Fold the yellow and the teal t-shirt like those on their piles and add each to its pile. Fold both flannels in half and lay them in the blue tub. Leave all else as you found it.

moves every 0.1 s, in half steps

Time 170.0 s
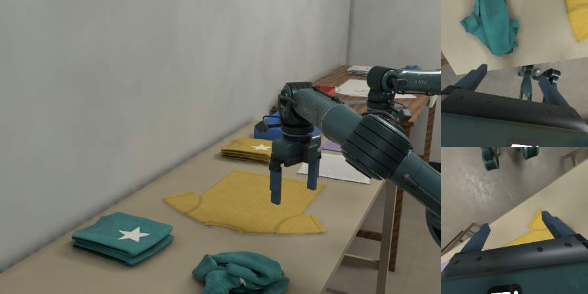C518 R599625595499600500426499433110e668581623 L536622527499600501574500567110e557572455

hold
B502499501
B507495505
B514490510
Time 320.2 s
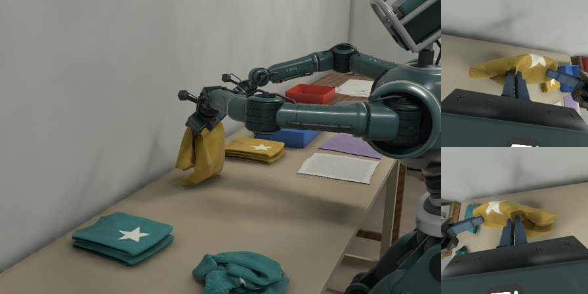C518 R492627693430568476509541591005e602576718 L479627665476568569566459563004e522585559

R560534473493500479500 L560534471487500481500e500492475
R560536473492500477500 L560536471488498479500e500492477
R558536472492500477500 L558534472488498479500e500496481
R558536472490500476500 L558536472487500479500e500500483
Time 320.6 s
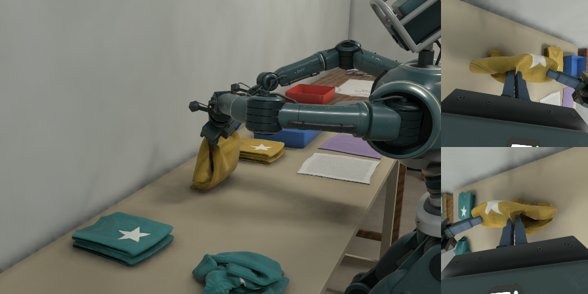C518 R505635687442576472516545588005e606573721 L492635659486576563558455568004e522584554

R556536472490500476500 L556538472488500479500
R555540475490500478500 L554540473491500480500
R553544475489500480500 L552544474491500480500
R551546476488500483500e509510508 L548546475493502479500
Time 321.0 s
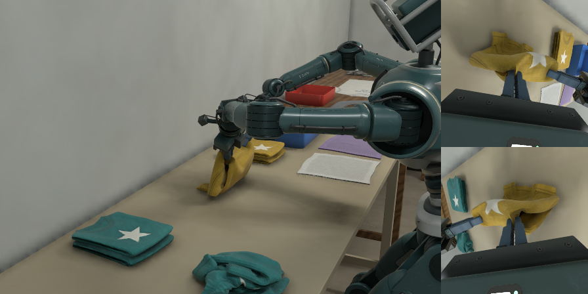C518 R517644682454582465523549584005e609574723 L503644654498582557551452571004e522586551

R549546477488500483500 L547546477493502481500
R545544478490500484500 L545544478493500481500
R543544479488498485500 L542544479495500480500e501518491
R540544482488498485500 L540546480495502480500
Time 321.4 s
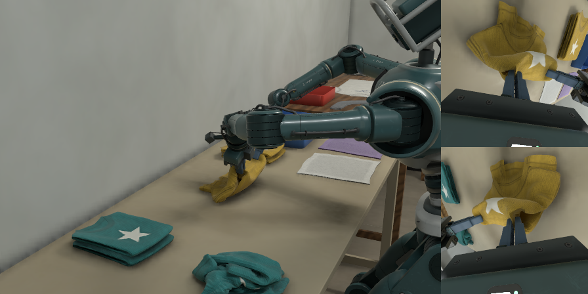C518 R526654677464583458528553580005e610578724 L513654649510583554545447572004e522591548

R535542484487500487500 L536542481496502482500
R533542485487500487500 L534540482499500484500
R531536485488500489500 L529536486499500484500
R529532486490500489500 L527532486499500485500
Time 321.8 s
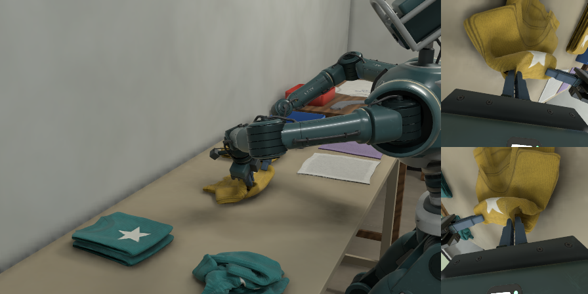C518 R533662674471582451533557576005e611584725 L520662646521582553539443573004e523596546

R527528486490500491500 L527526486500500487500
R524520490492500494500 L525520487499500490500
R515512495 L514512493500500494500
hold
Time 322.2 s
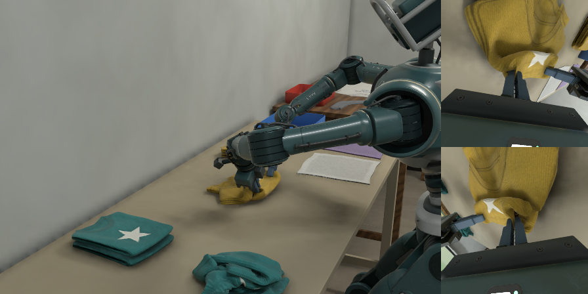C518 R537666672474581447535559573005e613587726 L524666644526581553535441573004e523600544

R499500498499500498500
hold
R500500500
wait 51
R500500500500500500523 L500500500500498500524
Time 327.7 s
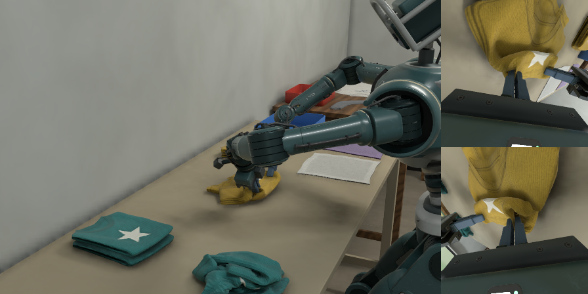C518 R537666672475581447535559573005e613587726 L524666644526581553535441573004e523600544

hold
L500500500500500500500
hold
hold
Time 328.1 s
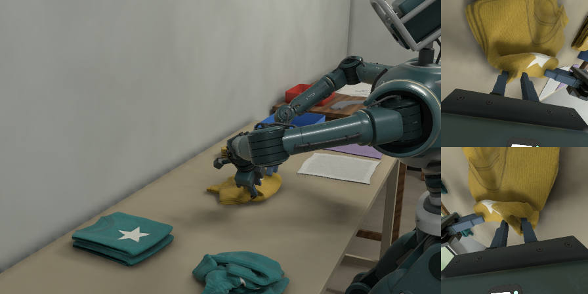C518 R537666672475581447535559573028e613587726 L524666644525581553535441573028e523600544

hold
R501496502500500500504 L499498496500500500503
R507482514498502501500 L492482484
R515464531496502501508 L485466469502500499508
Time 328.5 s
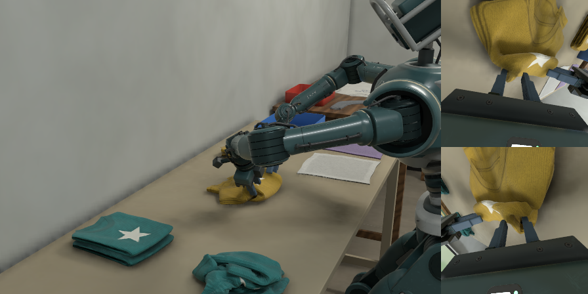C518 R538664674474580446535559572036e614587727 L523664641525581553535441573035e523599543

R523460547495500504500 L478460455505500496500e507482451
R523466560493500504503 L467466448507500496503
R511480576491500503500 L446480447507500496500
R495488590491500503500 L428490451509500495500
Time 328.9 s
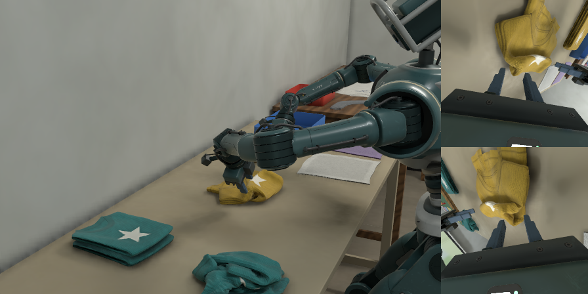C518 R542657688472577442534564569039e625587732 L514657630528577557533436570039e526597532

R486500589491500505500 L425502460511500494500
R482510578489500506503 L431508473511500494503
R482522563491500505500 L442520484509500497500
R482528546492500503500 L457528492508500497500
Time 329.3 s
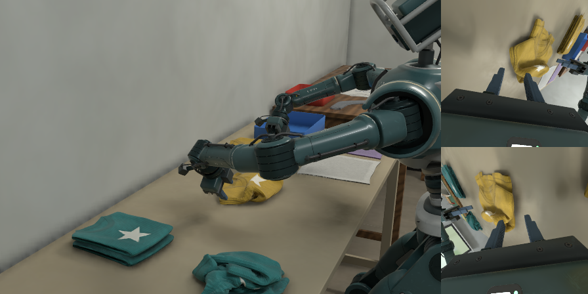C518 R538660704469572437531570564042e626594732 L500660625530572563531430565042e527602531

R489520523496500501500 L478522497
R496508508
hold
hold
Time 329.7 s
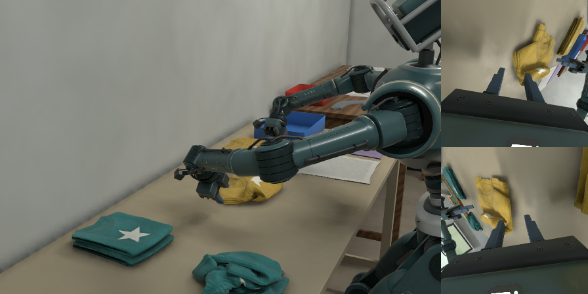C518 R537662706469571436531571563042e624596731 L498662624531571564531429564042e527604533

R494502496506500498500 L500502506496500501500
R490502491509500497497 L502502512493500504497
R487504486513500494500 L504504518487500506500
R484506484516500492500 L505506520486500507500e489478525
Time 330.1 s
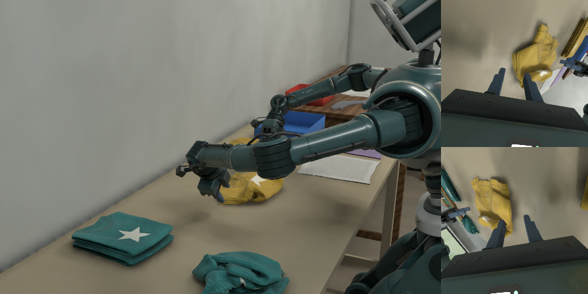C518 R535663704472576442533565569039e621594730 L499663627528576559533435568039e526603535

R482506483522500490500 L503506522484500508500
R483506481523500488497e461464484 L504508524482500508497
R482508479523500488500 L506510523480500511500
R482510479525500487500 L506512523479500512500
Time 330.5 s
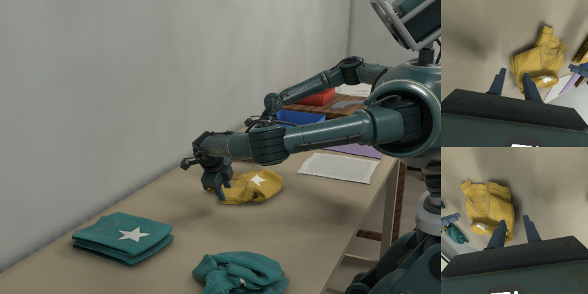C518 R531664699479587456538549578036e613588726 L500665632523585548537447577036e523598543

R485512480527500486500 L508514523478500510500
R487512479528500488500 L507516521478500510500
R489514480526500489500 L508518516479500512500
R492518482524500490497 L508520516479500512497
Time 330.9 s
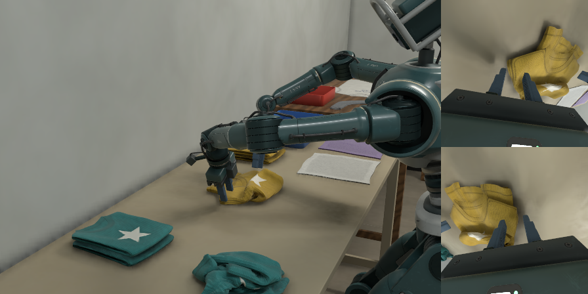C518 R528667695487596474542529586036e603582720 L501668637516593533540463584036e522595552

R493522486521500488497 L507524514480500509500
R494524489518500492500 L506524511484500508500
R497522491514500493500e476508479 L504520507487500506500
R497516492511500494500e482514485 L504516505489500506500
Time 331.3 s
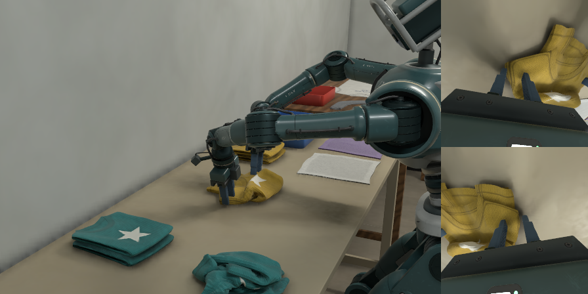C518 R527672692493599486543516589033e596582714 L502673639511597522542476587033e522594560

R499510496e491510492
R497502499502500499500e497502497
Re497502499 L500502500
hold
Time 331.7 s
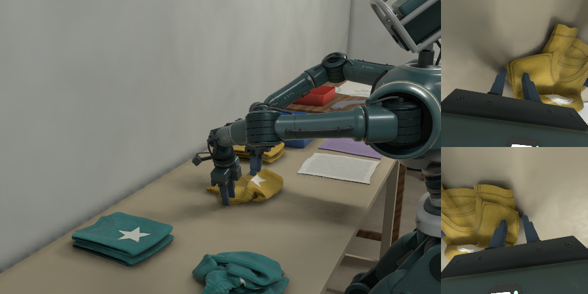C518 R527672692494599488544514589033e595583713 L502673639510597520542477588033e522595562

hold
L500500500
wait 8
R502502499500498500494 L499502498500500500494
R503502501500498500487 L499502498500500500490
L499502498500500500490
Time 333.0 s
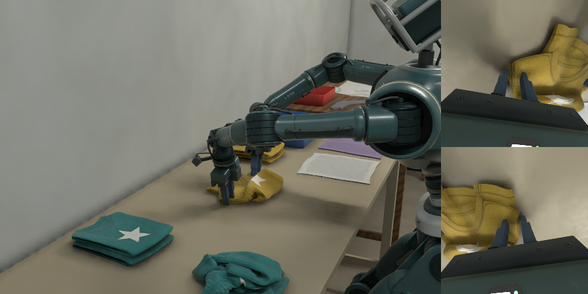C518 R527672692494599487543514589021e595583713 L502674639510597520542477588023e522595562

R501502502500500500493 L499502498500500500490
R501502502 L499502496
R501502502500500500495 L499502496500500500495
R503500501 L499502496
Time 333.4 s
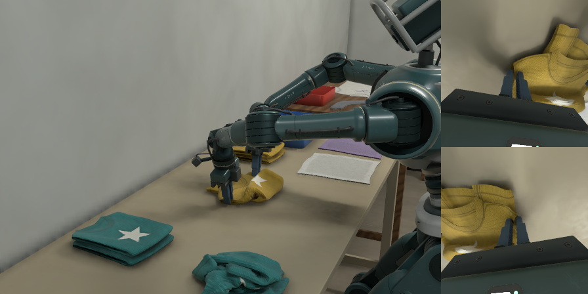C518 R527673693494599487543514589008e595583713 L502674638510597520542477588006e522595561

R503500503500500500495 L499502496500500500495
L499502496
R501502504 L499502496
R501502502
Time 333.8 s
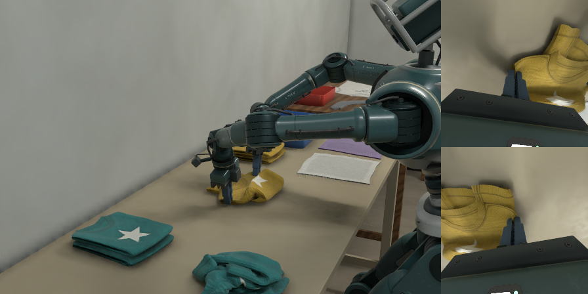C518 R528673693494599487543514589003e596583714 L502674638510597521542477588003e522595561

hold
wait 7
R500490500496500501500 L500490500502500499500
R498476501493500504500 L500478500505500496500e499486490
R498466501489500506500 L499466503507500496500
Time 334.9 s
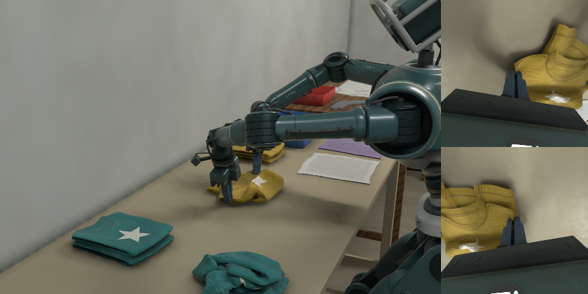C518 R528670693492599485542517589003e597582715 L502672638511597523542475587003e522594559

R499462498486500507500 L499462503509500495500
R499462498483500506500 L501460502513500494500
R499458498484500508500 L501456502514500493500
R499458498484500508500 L500456500513500494500
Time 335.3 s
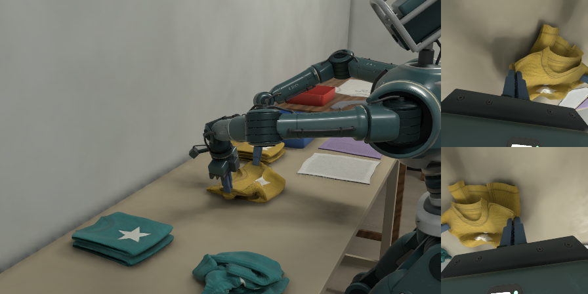C518 R527662693487596474541529586003e603581719 L502663638515594531541466585003e522592555

R499460496482500508500 L503458501513500494500
R501464497482500508500 L503460501514500493500
R501464497482500508500 L501462502514500493500
R501468497484500508500 L503466501513500494500
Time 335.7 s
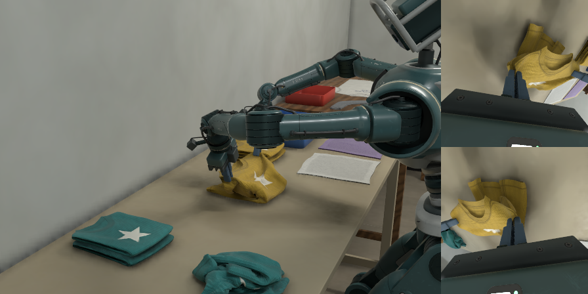C518 R527654692481591462539543582003e608581723 L502654638519590540539456581003e522591549

R503474497485500505500 L502470499511500494500e502492480
R503478497487500505500 L502474499511500494500
R502482499489500506500 L502480499509500495500
R500490500 L502488499
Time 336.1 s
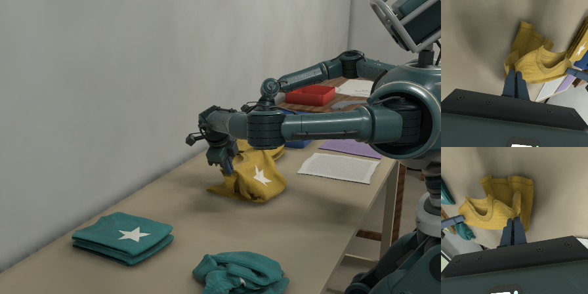C518 R528649692478586453537552577003e612582726 L503649638523586546537448577003e522590546

R500498500
hold
hold
hold
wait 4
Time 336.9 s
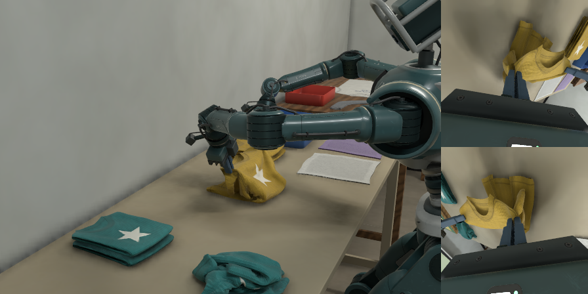C518 R528648692477585453537552577003e612582726 L503648638523585547537448577003e522590546

R504492499499496504500 L502494499505504502500
R506486498499492509500 L504486499508508506500
R508482497499490511500 L505482496509510508500
R507480496499488511500 L505478496509512508500
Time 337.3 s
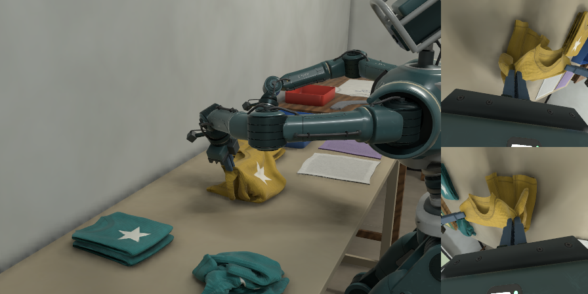C518 R529646691475584452530554578003e615582727 L504646638522584549542446573003e523590543

R508476497500486513500 L505476496511514507500
R508472497499484515500 L504472494511516509500
R508468497500484517500 L506470494514516510500
R507466496500484517500 L505466496515518512500
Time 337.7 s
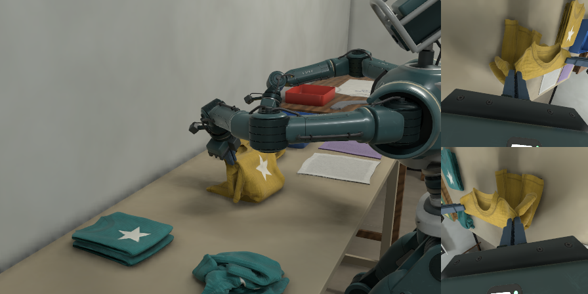C518 R531640691472581449516557581003e619582729 L505640637522581554554444563003e523590539

R505462496500482519500 L505462496515520512500
R507460496500480519500 L505460496515520512500
R506456498501480521500 L503458497517520513500e502490482
R503454497501478521500 L501454497517520513500
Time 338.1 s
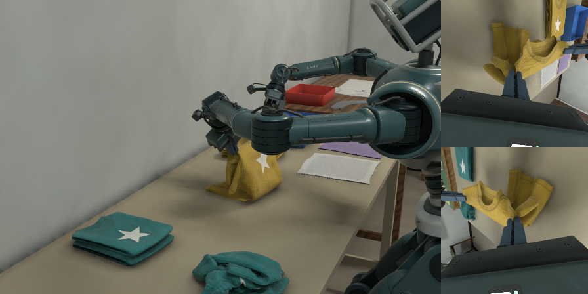C518 R532631690468577445496557582003e623581731 L506632636523577560567443547003e524589535

R501452497501478523500 L501450497516520516500
R498448501504480524500 L499448498515522518500
R496444501508480525500e513482502 L497444499516520522500
R496440501511480526500 L494440500515520525500
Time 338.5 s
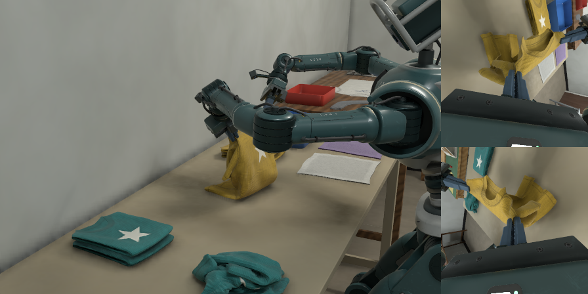C518 R531620690463573442473551582003e626579731 L506620636522573565581449530003e525587532

R494438500511480526500 L492438501513520525500
R492436503511480526500 L492434503513520525500
R491434503511480526500 L492434503515518525500
R491432503512482528500 L490432501515518526500e502476499
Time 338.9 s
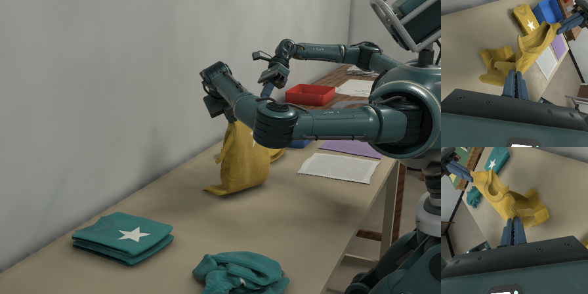C518 R530606690458570443453537580003e627576731 L504607636519570569592463513003e525584532

R489430504512482528500 L486430503514518527500
R486430507512484528500 L485430505514518527500
R475428508514486527500e487474492 L475428508513514525500
R464424512514490527500 L463424510513510525500
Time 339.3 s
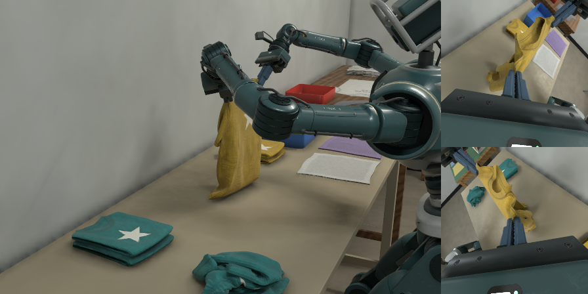C518 R526591691451566443438519576003e626573730 L501591637514566574598481498003e525579533

R455422516514490527500 L455424516514508527500
R448428522511492526500 L448428520514508527500
R445436523511492526500 L446436523513508525500
R445444523510494524500 L445444525512506523500
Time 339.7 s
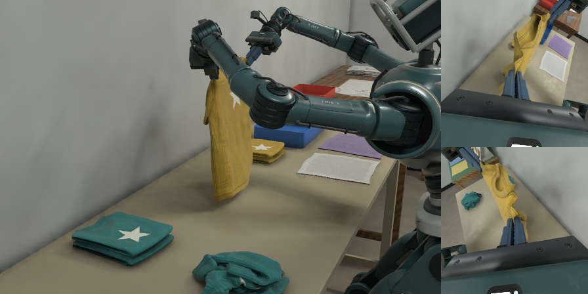C518 R516576695442561445431499572003e618569726 L490576641507561579600501491003e524575541

R447456525509502520500 L445456525511498520500
R446464527503510516500 L446464527511492513500e500480536
R445468525500512513500 L446470527509488508500
R443472526502512512500 L444472528509488508500
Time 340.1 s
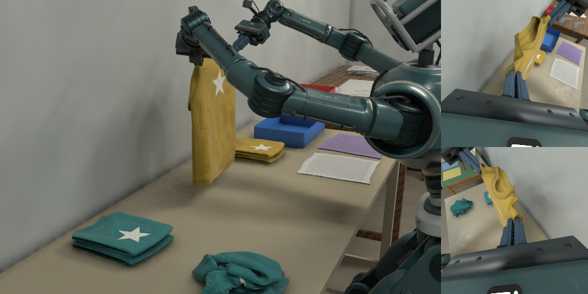C518 R504568701433555450435489575003e610566721 L479568647498555583599512495003e524571550

R444476528501512510500 L445476525509488508500
R448480526499510511500 L447480525509488508500
R451484523501510510500 L452484525506490506500
R455488522501510508500 L455488524506492504500
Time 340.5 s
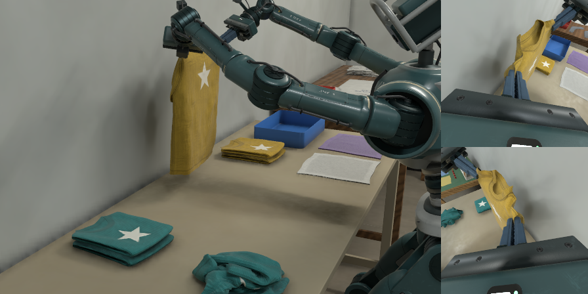C518 R493563706426550456441484579003e601565714 L467563652489550586599516503003e524569561

R458490521501508508500 L458492521506492504500
R466494518500506506500 L465494516504492505500
R479498512501504504500 L478496510
L492498503501498502500
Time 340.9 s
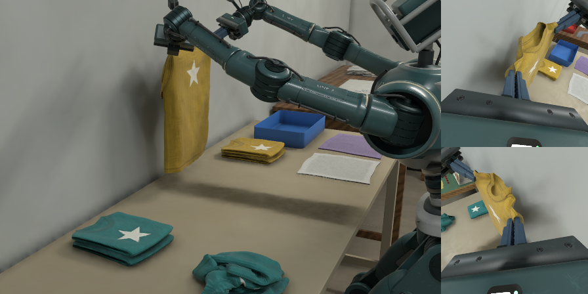C518 R486562710422547459446482582003e594564706 L460562656484547587598519508003e526567570

hold
hold
hold
hold
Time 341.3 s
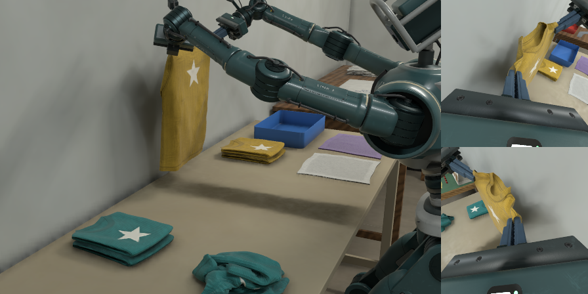C518 R486562710422547459446481582003e594564706 L460562655483547587598519508003e526567569

L500500500
hold
hold
hold
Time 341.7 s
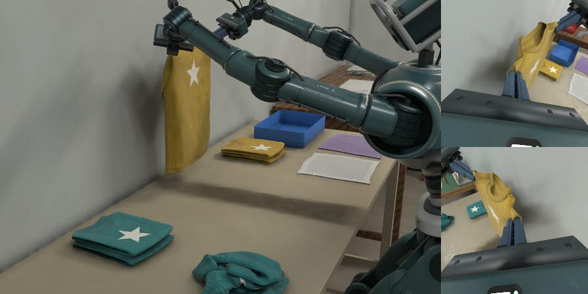C518 R486562710422547459446481582003e594564706 L460562656484547587598519508003e526567570

hold
hold
hold
hold
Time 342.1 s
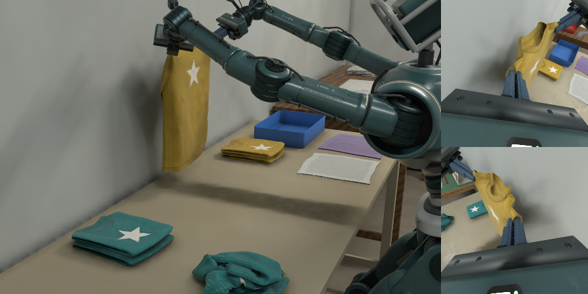C518 R486562710422547459446481582003e594564706 L460562656484547587598519508003e526567570

hold
hold
hold
hold
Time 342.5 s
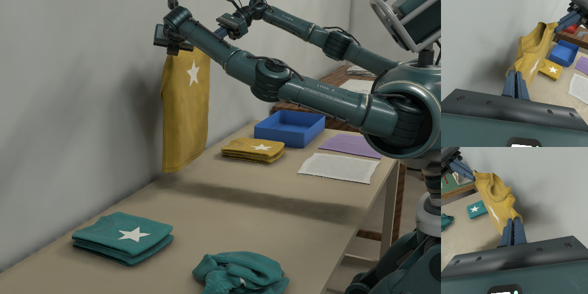C518 R486562710422547459446481582003e594564706 L460562656484547587598519508003e526567570

hold
hold
hold
hold
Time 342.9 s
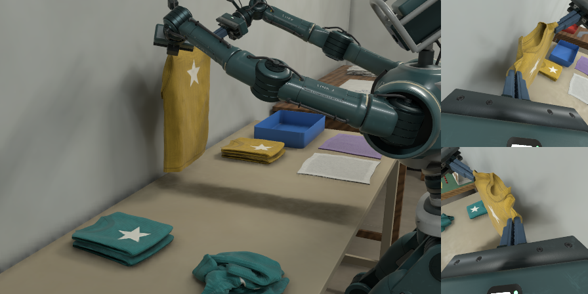C518 R486562710422547459446481582003e594564706 L460562656484547587598519508003e526567570

hold
hold
hold
hold
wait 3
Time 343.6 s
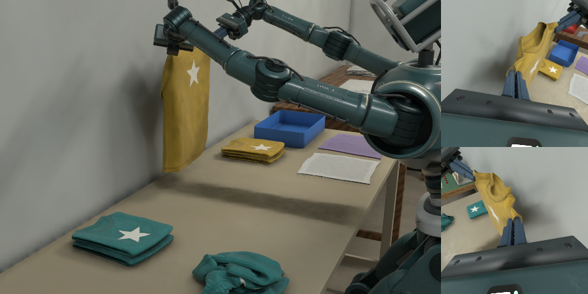C518 R486562710422547459446481582003e594564706 L460562656484547587598519508003e526567570

R502516499 L502518499
R505534496502498499500 L506536498499502503500
R509546497 L508546497
R513546494504496499500 L511546494498502501500e488524464
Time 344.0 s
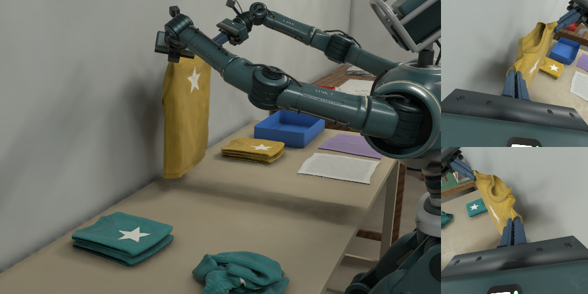C518 R487568709422548459445481581003e597567711 L461568655484547587598520507003e524572565

R516546492504496499500 L516546492496504501500e491520463
R521544488506494498500 L521546488495506504500
R531544485509488497500 L529542486491510505500
R540540482511484496500e533508527 L538540481489516506500
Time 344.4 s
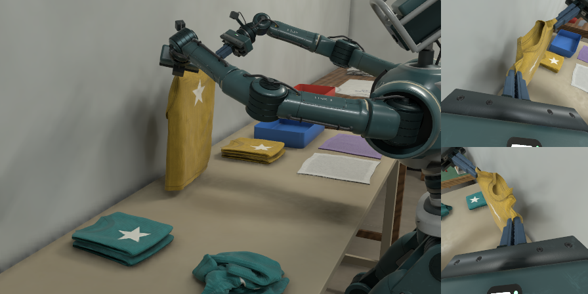C518 R491578707425551457441478577003e603572718 L466578653487551585598522502003e523576556

R551538476513482495500 L548536475488518508500
R559536474513480495500 L557536470488520508500
R564540470515480495500 L563538468486520509500
R566542471515480495500 L565542467486522509500e504510450
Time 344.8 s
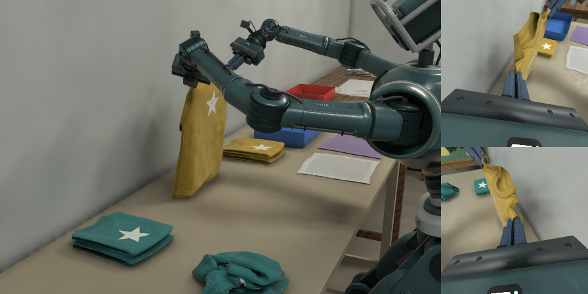C518 R503586701433558453430473566003e612574724 L477586648495558582595527487003e523580546

R564546472513478495500 L564546470488524508500
R560548473512476498500 L560548471492524509500
R558550472511474501500 L557550470493524511500
R560550471511474502500 L559552469495526510500
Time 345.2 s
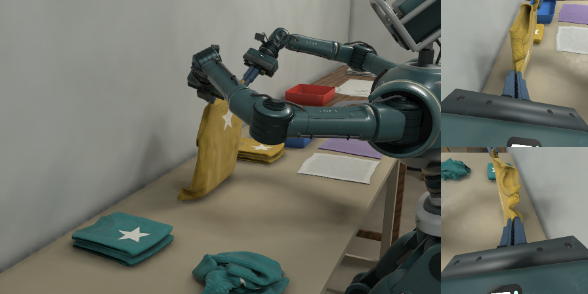C518 R516596695442563448420468550003e621578729 L491596641504563578589533469003e524584537

R560552471511474502500 L559552469494526508500
R560556473511474501500 L558554472492526509500e512518466
R560558473513474500500 L560558471493526511500e513512464
R560558473511474502500 L559558469495526510500
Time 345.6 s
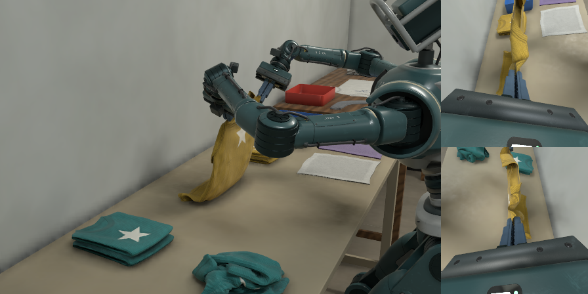C518 R529608688451567444413463532003e629583732 L503608635514567573579537451003e526589529

R560558473513472506500e535514509 L559558469498528513500
R559558474512472511500 L558558472501528516500
R559558474511472513500 L556558472502528518500
R556558472509472514500 L553556471504528518500
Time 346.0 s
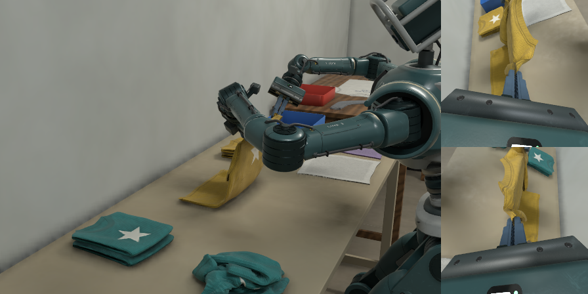C518 R542621682458569441411455510003e637587734 L516621629520569569563545437003e530594521

R555558475511472513500 L554558473504528518500
R555558475511472513500 L554558473504528518500
R555556475511472513500 L554558473504526518500
R555556475512474515500 L553558471504526518500e520514472
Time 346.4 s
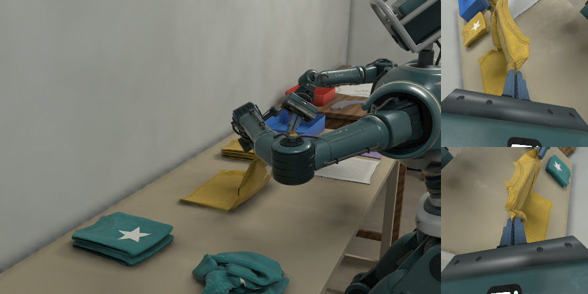C518 R554633677463570438417446488003e644592735 L528634624525570567542554428003e534599514

R553556475510474516500 L552556474506526517500e519508475
R551554476510476516500 L550552474506526517500
R549554477510476516500 L548552475508524516500
R549550477510476516500 L547552476508522516500
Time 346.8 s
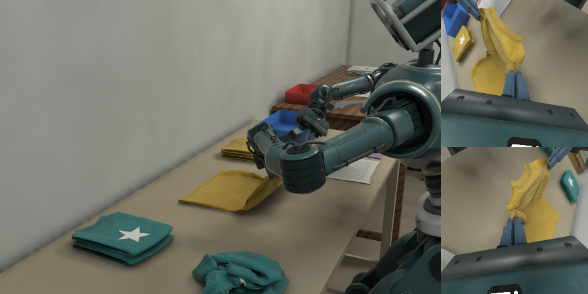C518 R565645671466570437428438469003e651595735 L539646618528570565521562424003e538601509

R547548477508478516500 L545550476508522516500
R546548480507480514500 L545546478506520517500
R544546481507480514500 L543544479506520517500
R540544482509482514500 L540544480507520514500
